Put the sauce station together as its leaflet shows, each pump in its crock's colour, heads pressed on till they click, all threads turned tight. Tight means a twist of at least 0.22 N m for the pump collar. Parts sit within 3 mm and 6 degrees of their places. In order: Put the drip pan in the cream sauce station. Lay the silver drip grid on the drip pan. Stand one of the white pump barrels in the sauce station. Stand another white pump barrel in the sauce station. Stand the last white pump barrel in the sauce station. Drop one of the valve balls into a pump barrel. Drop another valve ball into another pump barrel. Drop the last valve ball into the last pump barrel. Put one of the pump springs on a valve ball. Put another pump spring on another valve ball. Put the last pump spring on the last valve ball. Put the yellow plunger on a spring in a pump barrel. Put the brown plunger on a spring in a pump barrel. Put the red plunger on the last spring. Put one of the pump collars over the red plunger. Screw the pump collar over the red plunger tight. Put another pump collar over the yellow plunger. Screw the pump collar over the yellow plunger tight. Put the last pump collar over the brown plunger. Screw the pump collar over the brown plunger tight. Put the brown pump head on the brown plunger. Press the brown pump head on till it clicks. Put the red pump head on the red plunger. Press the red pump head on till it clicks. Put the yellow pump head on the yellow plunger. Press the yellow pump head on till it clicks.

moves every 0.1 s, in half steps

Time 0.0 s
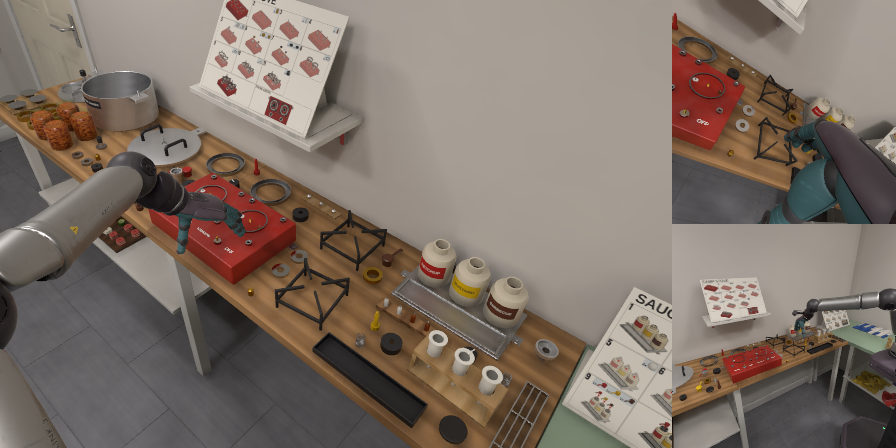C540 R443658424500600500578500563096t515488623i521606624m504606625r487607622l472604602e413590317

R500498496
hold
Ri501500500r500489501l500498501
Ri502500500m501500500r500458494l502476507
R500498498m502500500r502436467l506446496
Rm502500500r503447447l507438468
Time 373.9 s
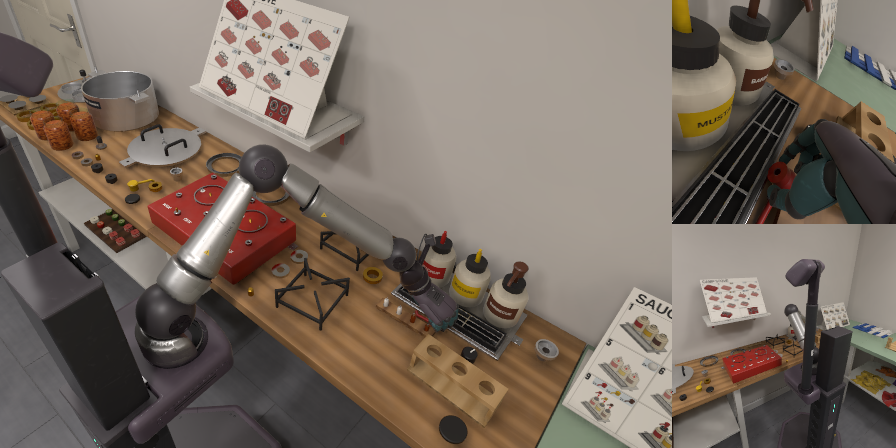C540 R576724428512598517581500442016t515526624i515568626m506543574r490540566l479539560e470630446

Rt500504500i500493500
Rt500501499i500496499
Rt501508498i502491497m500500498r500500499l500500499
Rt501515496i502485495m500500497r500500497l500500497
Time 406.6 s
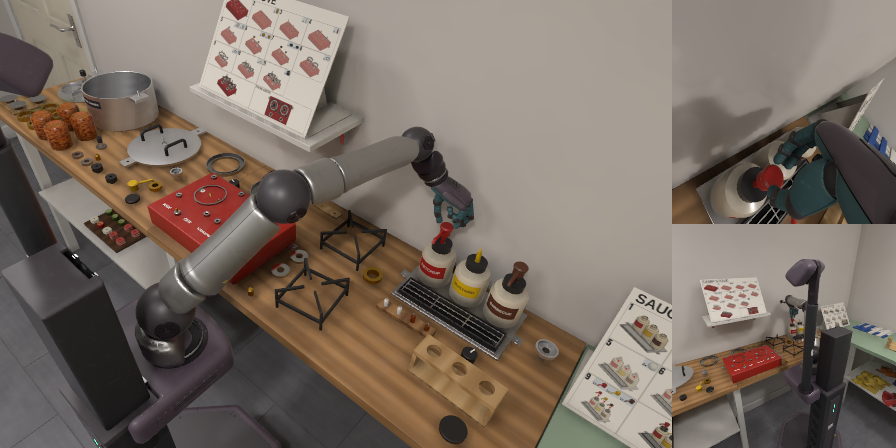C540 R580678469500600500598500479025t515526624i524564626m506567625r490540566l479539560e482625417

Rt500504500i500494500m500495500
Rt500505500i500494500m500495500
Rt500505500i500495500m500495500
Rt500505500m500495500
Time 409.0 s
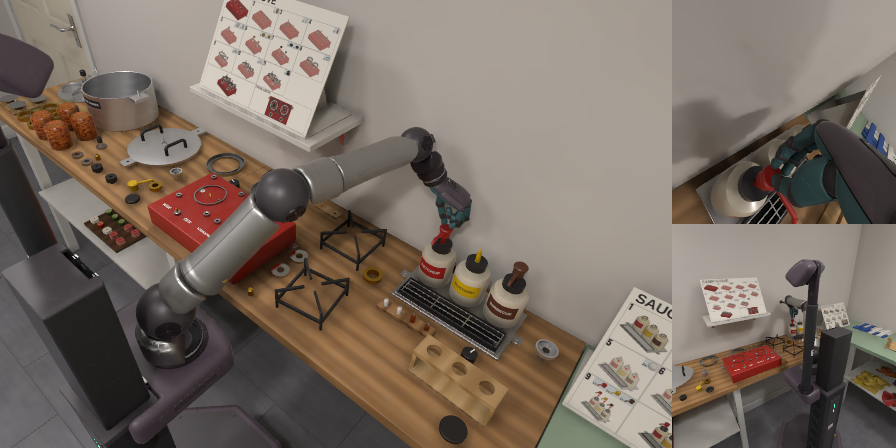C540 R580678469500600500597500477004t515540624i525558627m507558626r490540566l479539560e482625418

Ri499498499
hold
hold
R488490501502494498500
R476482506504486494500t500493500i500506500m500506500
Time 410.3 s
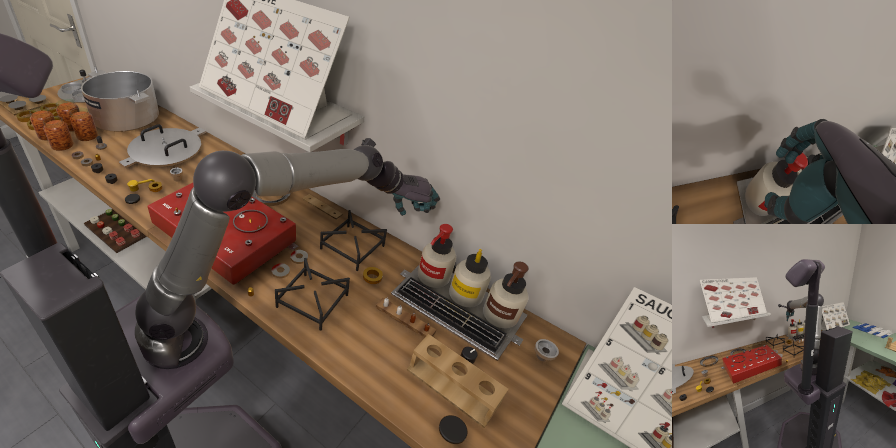C540 R559676477519597518596479516045t515517624i524576626m507576625r490540566l479539560e459607403

R396506533512450473500
R394506533512448475500
R387508535510448475500
R383508536508446476500
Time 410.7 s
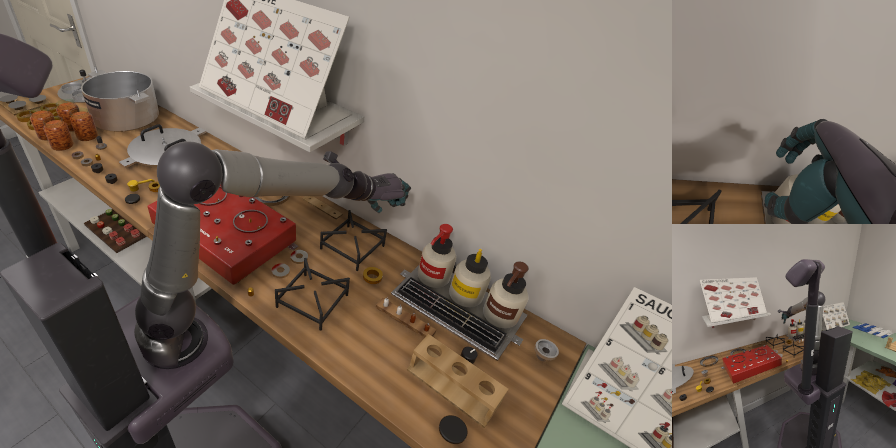C540 R542676483527591531582461542045t515517624i524576626m507576625r490540566l479539560e446602401

R379508536506446476500
R379506538503446478500
R377508538501444480500
R373508540499444482500
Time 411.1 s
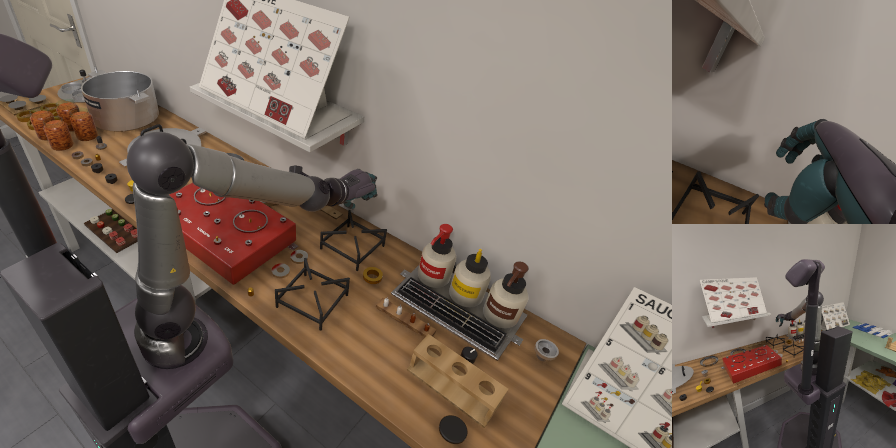C540 R523677490527587541561451562045t515517624i524576626m507576625r490540566l479539560e435600403

R367510543497442484500
R365510545495442486500
R363510545491442487500
R361512545489442489500
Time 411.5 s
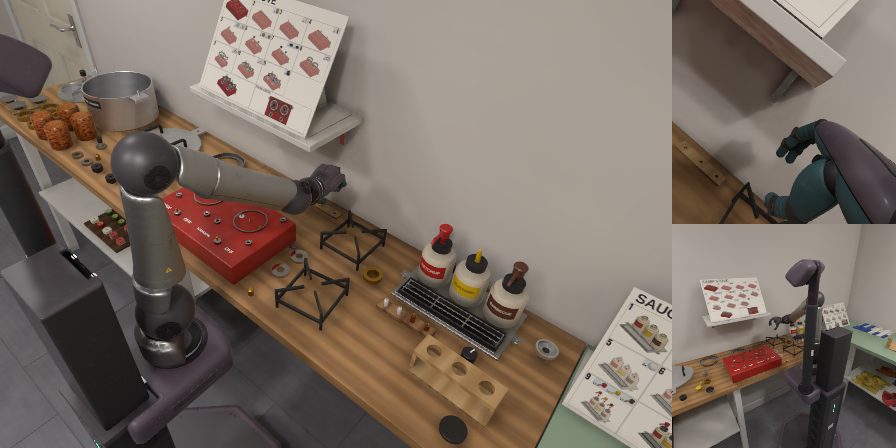C540 R502679497521586547535449579045t515517624i524576626m507576625r490540566l479539560e430599401

R359512547487442491500
R359512547484444493500
R357512549482444495500
R355512549480444497500
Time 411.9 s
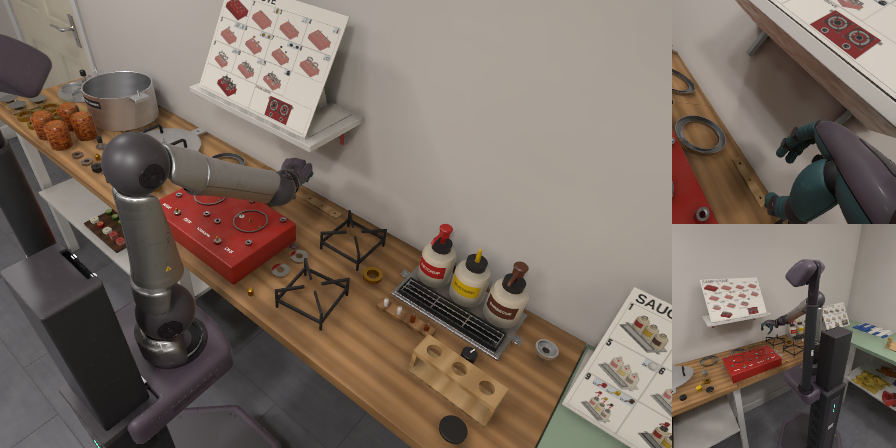C540 R479681505511589545506455589045t515517624i524576626m507576625r490540566l479539560e427599401

R350514550480444497500
R350514550478446497500
R346514552478446497500
R344516552476446496500
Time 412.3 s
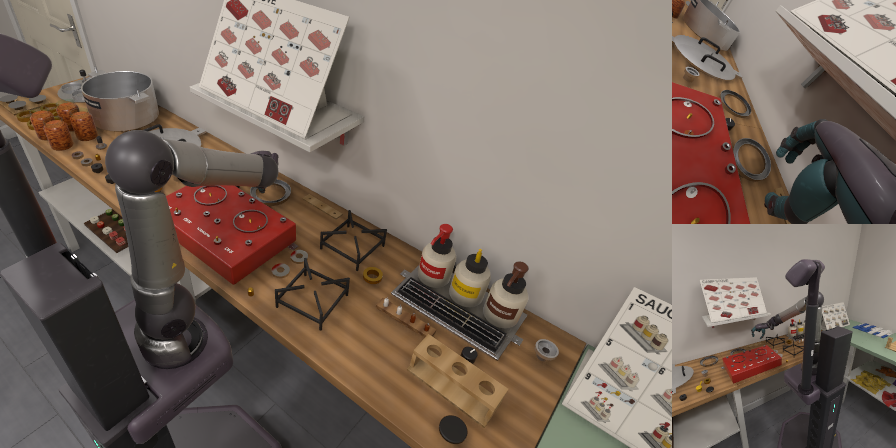C540 R455684513501593536478465591045t515517624i524576626m507576625r490540566l479539560e429599403

R342518554476446494500
R342518554476448494500
R340518556478450493500
R340520556478452493500
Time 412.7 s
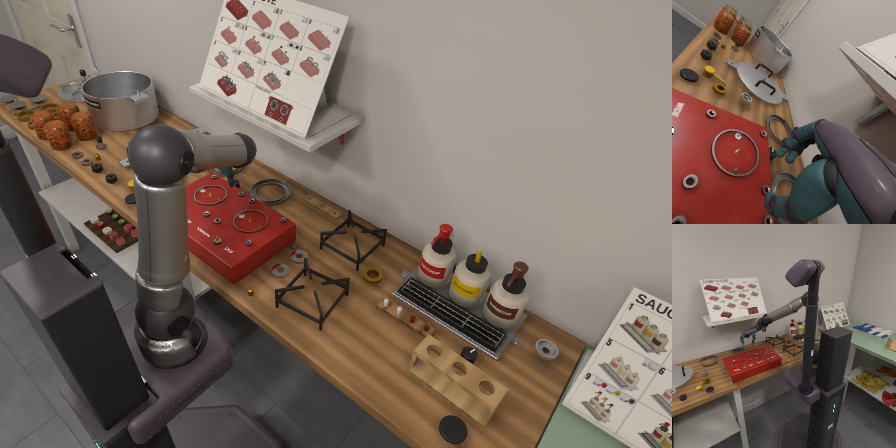C540 R433686520496597524454477586045t515517624i524576626m507576625r490540566l479539560e435601411

R338522556480454493500
R340524556480456493500
R340526556484460493500
R340526556486460493500
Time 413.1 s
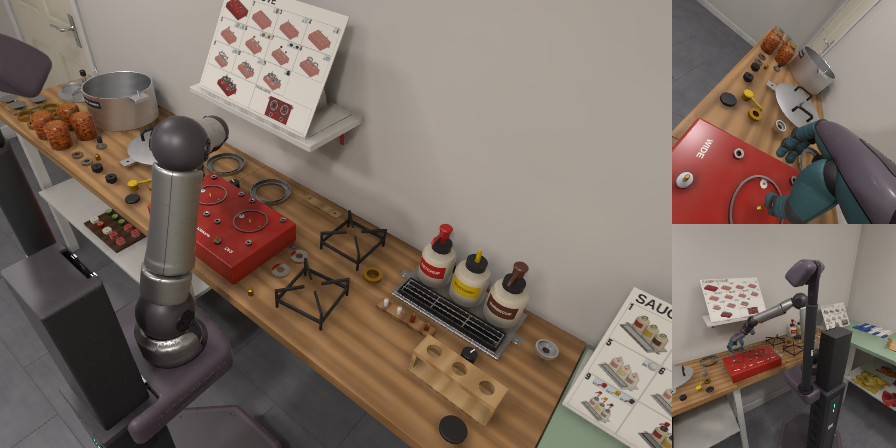C540 R407690528495599512433488574045t515517624i524576626m507576625r490540566l479539560e437605427

R342530558488462493500
R342532558490464493500
R344536560492466493500
R346540562494468496500
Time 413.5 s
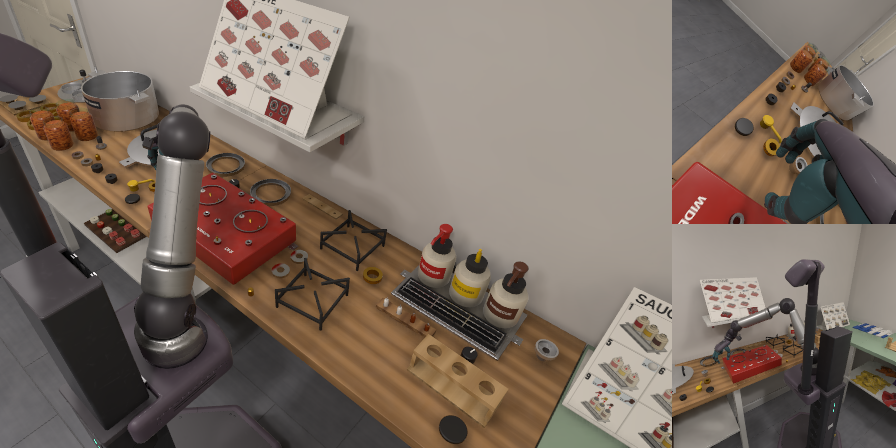C540 R382695538498600504419496559045t515517624i524576626m507576625r490540566l479539560e432613446

R349546566496470498500
R355554571496472498500
R367566575498474498500
R381576576500476498500
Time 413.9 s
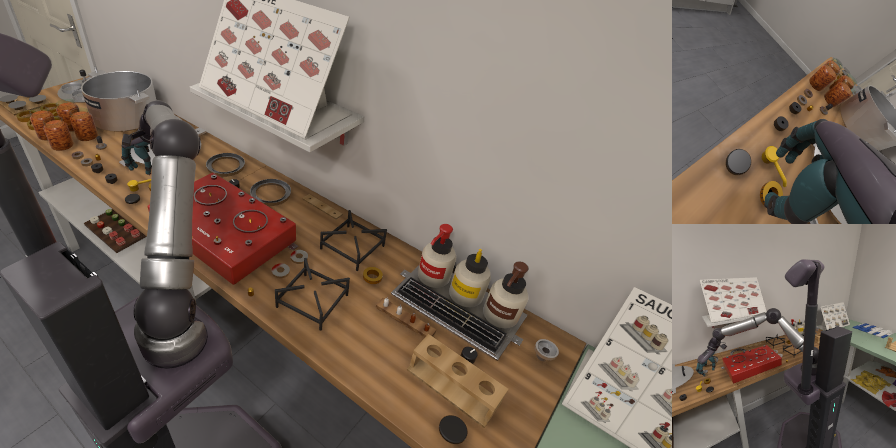C540 R359703548500600500410500545045t515517624i524576626m507576625r490540566l479539560e420629464

R413582566500480500500
R447578551502486500500
R476556530
hold
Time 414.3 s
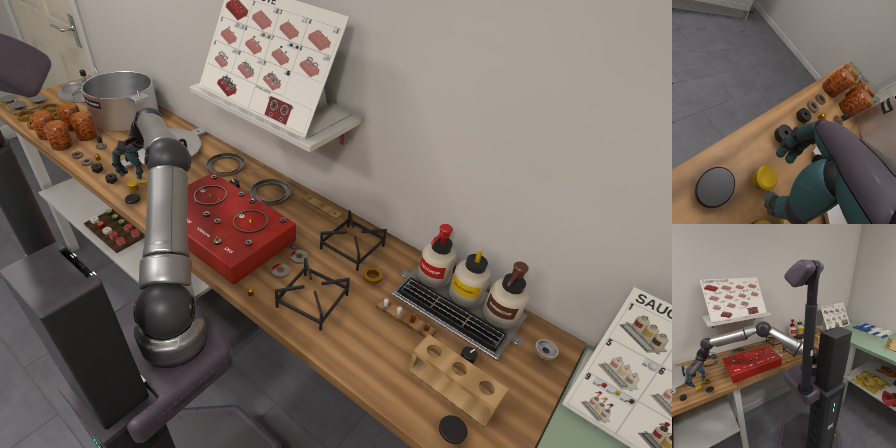C540 R345717559500600500406501534045t515517624i524576626m507576625r490540566l479539560e411646475

hold
hold
hold
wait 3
R502496494
